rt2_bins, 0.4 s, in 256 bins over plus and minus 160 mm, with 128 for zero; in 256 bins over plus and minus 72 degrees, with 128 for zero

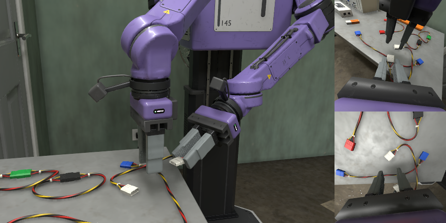R 581 -374 859, 0 0 -100, -99 -14 0, 36. L 550 -301 846, 42 -76 -50, -87 -49 0, 22. Camera 1122 -460 1115, -94 20 -28, 21 98 1

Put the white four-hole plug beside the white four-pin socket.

0 120 149 123 128 128 150 157 128 128 128 128 128 128 255
